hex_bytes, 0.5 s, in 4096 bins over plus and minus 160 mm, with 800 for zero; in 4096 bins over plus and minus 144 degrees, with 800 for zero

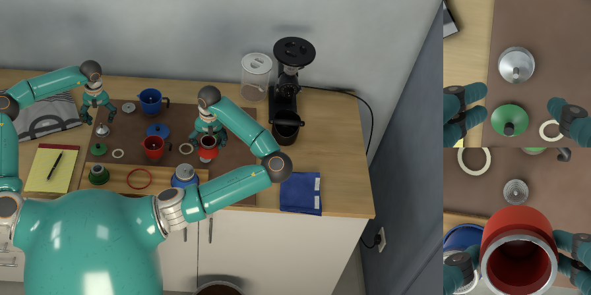R 16 1403 1136, 1 100 1, 99 -1 17, 57, tips 0 -37 145, 12 37 146, -12 37 147. L -377 1454 1281, -1 100 -2, 100 1 6, 53, tips 0 36 145, 12 -35 147, -12 -34 146. Base. Camera 1551, 3 78 63, 100 -4 0

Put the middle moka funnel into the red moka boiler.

7E51EF7A48017FD7A7AAC80080080080080080080080080088B7FD82C7FE7FF800934800800800800800800800800800800800800
